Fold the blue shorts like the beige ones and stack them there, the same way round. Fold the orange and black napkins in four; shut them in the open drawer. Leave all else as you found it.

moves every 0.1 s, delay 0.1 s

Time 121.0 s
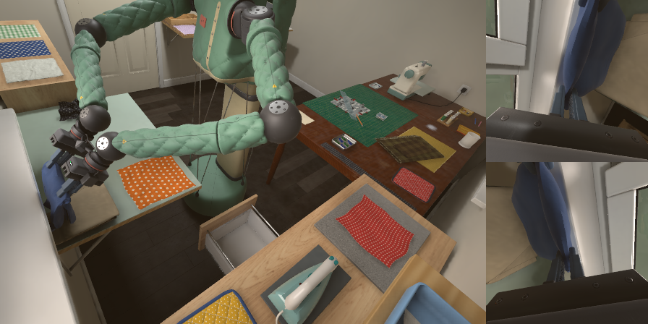C544 R366670391442563449449423462011e355609537 L387670364436563456549577540010e541590389

R510510509 L510510509499500501500
R510510509499500501500 L511510510
R510510509 L511511509499500501500
R510511509499501501500 L510511509
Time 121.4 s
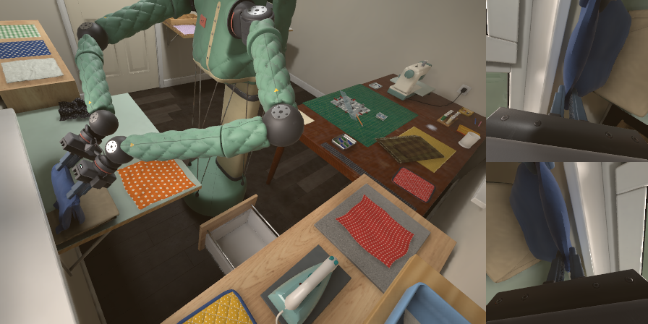C544 R370675394441562448450422463011e355613538 L391675368436562455548578540010e544593390

R510511509 L509511508
R509511509499500501500e506508496 L509510508499500501500
R509510509 L510511508e499506501
R509510509 L510510509
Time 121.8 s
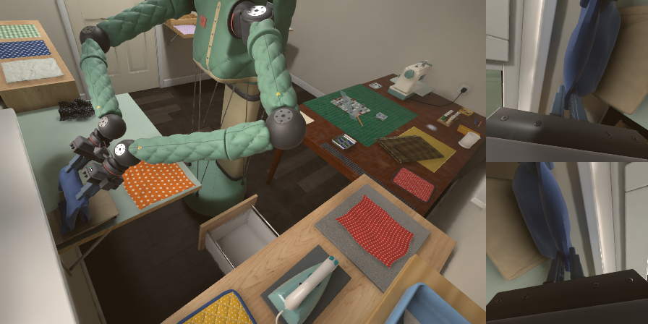C544 R374680397440561448450421464011e356616539 L395680371435562455547579540010e547596391

R510511509 L510510509
R510512509 L510511509499500500500
R510511508499500501500 L509511508
R509510508 L509511508499500501500
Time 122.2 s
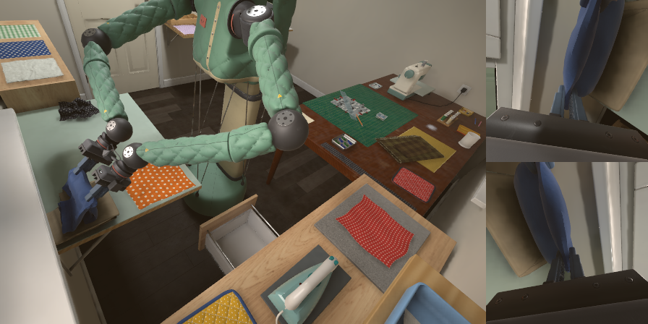C544 R378686401441561448451421464011e357619540 L399685374435561455547579539010e549598391

R509510509 L510511508
R509511509499501501500 L510510508499500501500
R510511509 L510510509499500501500
R509510508499500501500 L509510508
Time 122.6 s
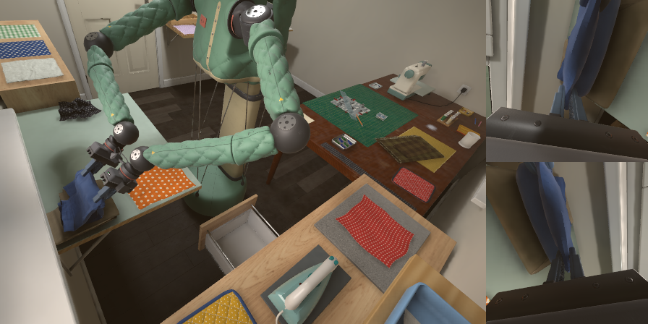C544 R381691404440560447451420465011e358623541 L403691377434560454546580539010e552601393

R509510508499500501500 L509511508499500501500
R509511509499500501500e507508496 L509511508
R509511509499500501500 L510511509499500501500
R507508507499500501500 L508507507
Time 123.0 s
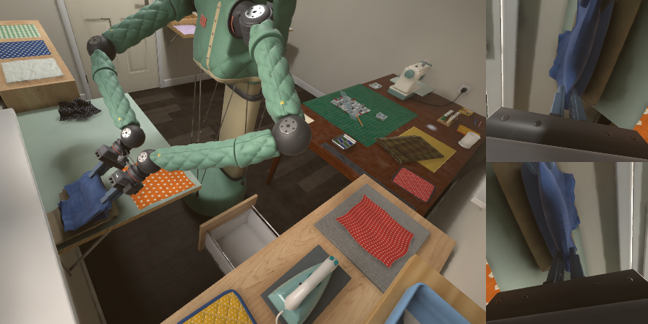C544 R385696407439559447452419465011e359626542 L406696380434559454545581538010e554604394

R506506505 L505505505
L503502503
hold
L500498501
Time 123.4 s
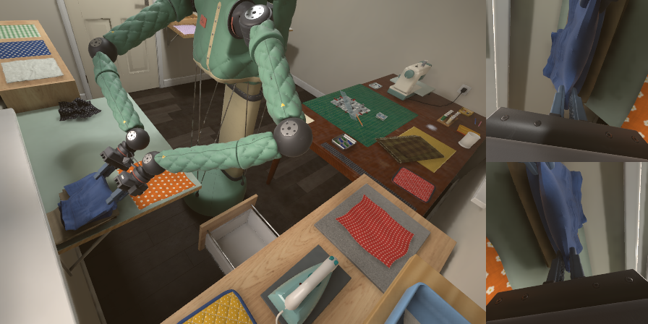C544 R388699408439558446453419466011e360628542 L409699382433558453544581538010e556606394

R500498502
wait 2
L501497501
R501497501
hold
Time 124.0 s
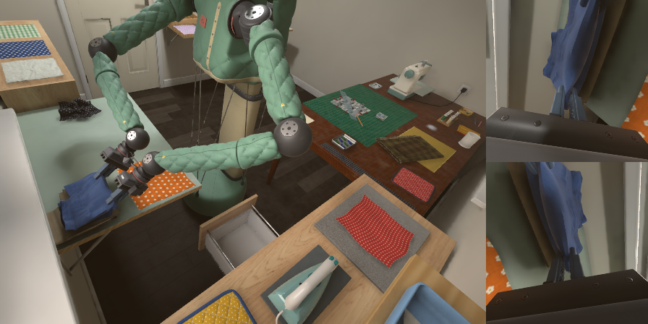C544 R388699408439558446453419466011e360628542 L409699381433558453545581538010e556606394

hold
hold
R502499503 L502499502
R504500504 L505499503
R506500505 L507500505
